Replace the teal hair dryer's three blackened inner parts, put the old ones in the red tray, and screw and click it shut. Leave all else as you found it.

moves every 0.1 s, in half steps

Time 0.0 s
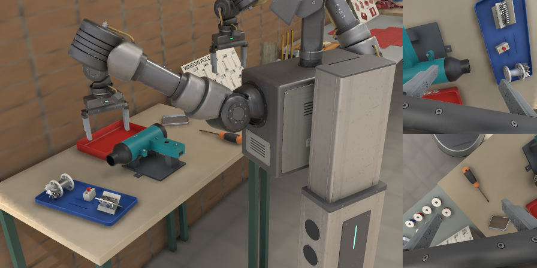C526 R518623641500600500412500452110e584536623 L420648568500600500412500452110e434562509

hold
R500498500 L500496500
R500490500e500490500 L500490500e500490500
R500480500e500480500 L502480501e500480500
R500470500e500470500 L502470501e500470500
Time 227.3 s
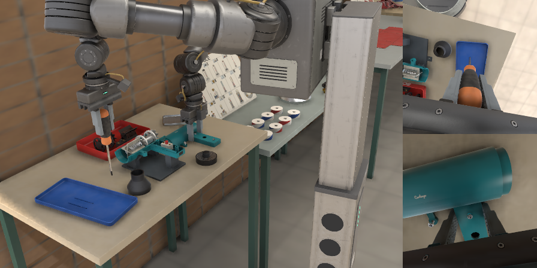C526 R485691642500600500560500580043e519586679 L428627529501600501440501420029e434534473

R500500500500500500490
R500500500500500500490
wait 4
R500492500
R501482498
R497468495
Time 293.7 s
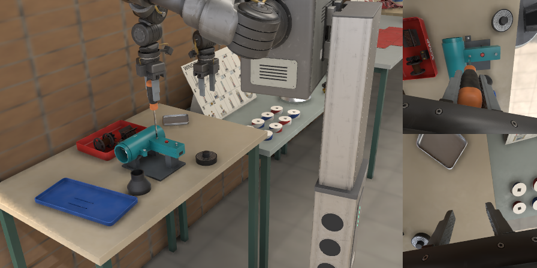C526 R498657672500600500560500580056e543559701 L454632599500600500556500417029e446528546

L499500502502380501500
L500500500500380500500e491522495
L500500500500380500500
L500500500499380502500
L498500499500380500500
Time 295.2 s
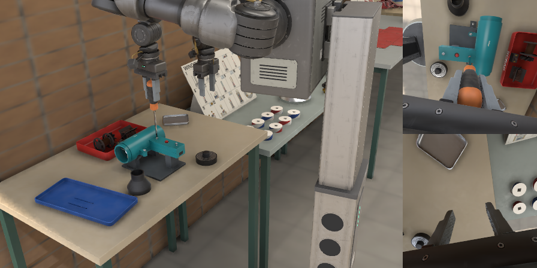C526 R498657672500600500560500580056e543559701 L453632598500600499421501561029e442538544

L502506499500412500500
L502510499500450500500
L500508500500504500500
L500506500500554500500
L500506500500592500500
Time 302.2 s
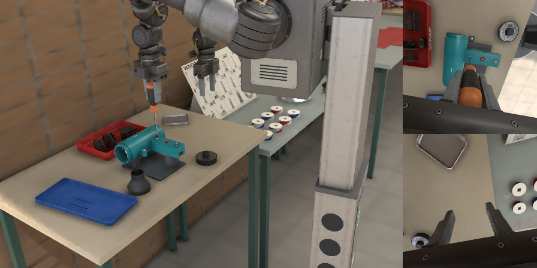C526 R498657672500600500560500580056e543559701 L454633599500600501569500427029e449526548

L501504498500624500500e498504499
L501504498500624500500e498504499
L501504498500622500500
L498504499500614500500
L498504499500574500500
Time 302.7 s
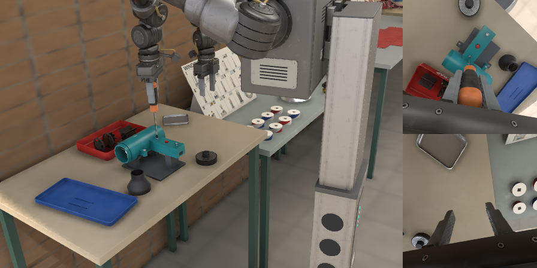C526 R498657672500600500560500580056e543559701 L454633598501600500470500404029e450524549

L500504500500528500500
hold
hold
L500496500500484500500
L500490500500462500500
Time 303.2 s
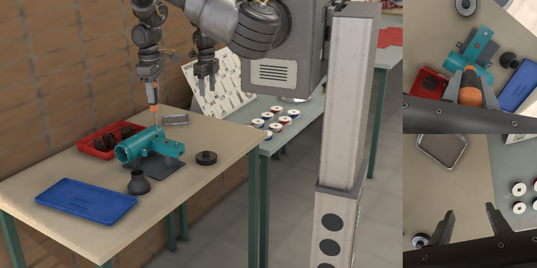C526 R498657672500600500560500580056e543559701 L454633598501600500474500403029e450524549

L500490500500428500500
L500496500500398500500
L499500502500384500500
L499500502500380500500
L499500502499380502500e488522492
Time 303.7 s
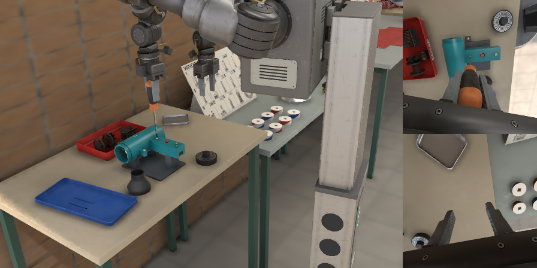C526 R498657672500600500560500580056e543559701 L454632599501600501566500425029e446529546

L502500501499382502500
L500500500501382502500
L500500500502380501500
L498500499500380500500
L498500499500380500500e494522498
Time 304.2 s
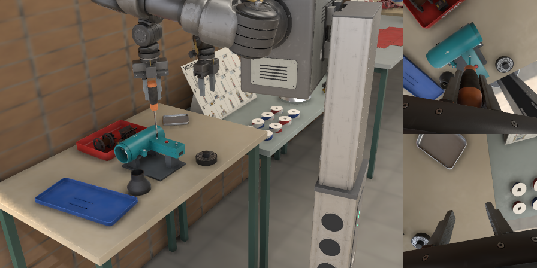C526 R498657672500600500560500580056e543559701 L453632599499600501597500526029e443536544

L500500500500380500500
L500498500500380500500e499508502
L498500499499382502500e501500502
L501500498499380502500e505492506
L501500498500380500500
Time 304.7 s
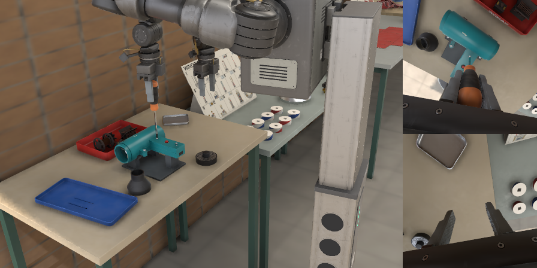C526 R498657672500600500560500580056e543559701 L453632599499600499520501598029e443538544

L501498498500380500500e500498500
L499500498500380500500e500500500
L501500498500380500500e502494501
L503500497500380500500
L502500499499386502500e500498500
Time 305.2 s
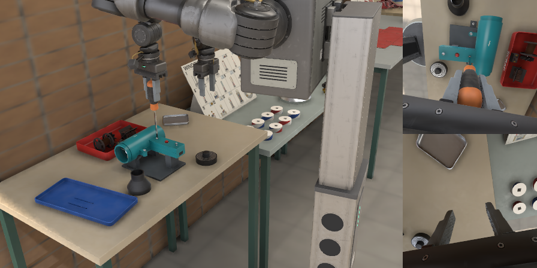C526 R498657672500600500560500580056e543559701 L453632598500600499421501561029e442539544

L501506498500412500500e501498502
L500510500500448500500
L500510500500504500500
L498504499500556500500
L498504499500592500500
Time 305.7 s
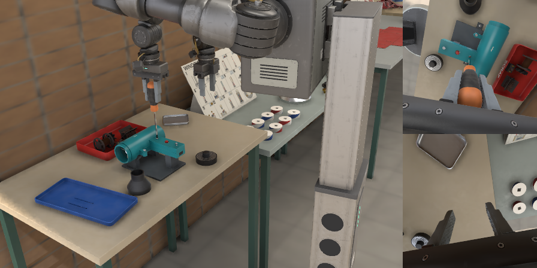C526 R498657672500600500560500580056e543559701 L453633598500600499413501550029e443538545

L499504502500612500500
L499504502500622500500
L499504502500624500500
L499504502500624500500
L499504502500624500500e516470511
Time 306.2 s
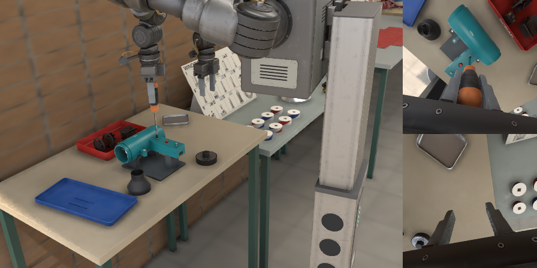C526 R498657672500600500560500580056e543559701 L453633599499600499514501599029e445533547

L499504502500622500500
L502504501500622500500
L502504501500624500500
L502504501500624500500e505492504
L500504500501624498500
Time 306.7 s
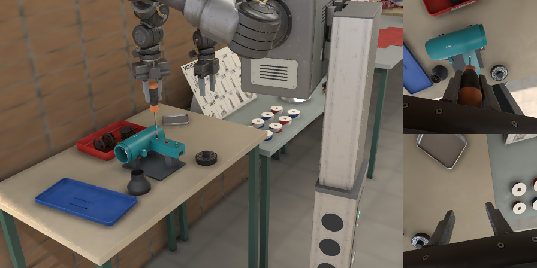C526 R498657672500600500560500580056e543559701 L454633599499600500592501540029e449526549

L500504500501622498500e500500500
L502504501500624500500e496508499
L502504499500624500500
L501504498501622498500e497504497
L501504498500622500500
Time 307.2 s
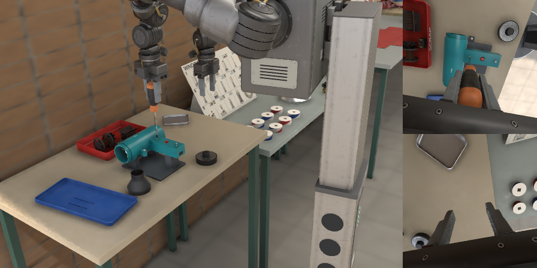C526 R498657672500600500560500580056e543559701 L454633599500600501569500427029e448526548

L501504498500622500500e498504499
L501504498501624498500e496506499
L498504499501624498500
L498504499500616500500
L500504500500574500500
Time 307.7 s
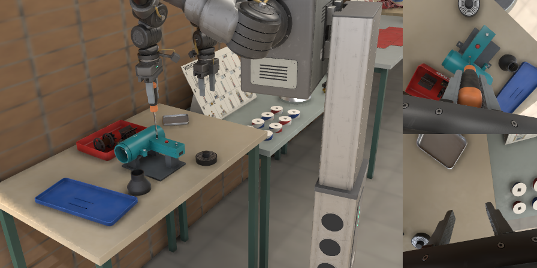C526 R498657672500600500560500580056e543559701 L454633598501600500470500405029e450524549

L500504500499528502500
hold
L498504499500502500500
hold
L500504500500498500500
